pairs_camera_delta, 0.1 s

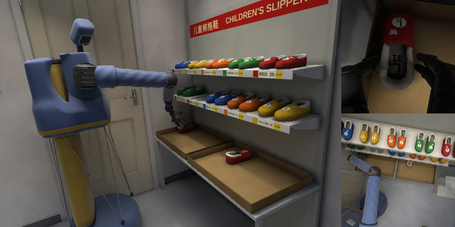R 120 144 2069, 52 73 44, 48 18 -86, 87, tips 0 -56 177, 15 53 178, -15 54 178. Base. Camera 729, -9 -96 -26

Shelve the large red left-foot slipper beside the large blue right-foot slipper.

position x=+0 y=+0 z=+0 grip=-22 thumb thumb_x=+0 thumb_y=+11 thumb_z=+0 index index_x=+0 index_y=-12 index_z=+0 middle middle_x=+0 middle_y=-12 middle_z=+0 | base forward=+0 left=+0 turn_left=+0.0
